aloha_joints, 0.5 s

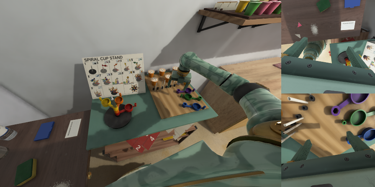R joints 49 59 -43 87 106 -116 -87, 475 -434 111, 0 1 -100, -59 -81 -1, 99. L joints 112 78 -83 116 -130 141 -131, 361 386 347, 0 0 -100, 89 -45 0, 110. Torso joints 381. Base. Camera 125 -28 576, 62 -24 -75, -36 -93 0
[1.963, 1.368, -1.454, 2.032, -2.270, 2.455, -2.282, 1.00, 0.863, 1.024, -0.749, 1.517, 1.858, -2.016, -1.522, 0.90, 0.381, 0.000, 0.000, 0.000]

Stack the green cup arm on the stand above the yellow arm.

[1.963, 1.367, -1.455, 2.030, -2.272, 2.455, -2.284, 1.00, 0.645, 1.167, -0.647, 1.430, 1.793, -1.780, -1.903, 0.90, 0.381, 0.000, 0.000, 0.000]
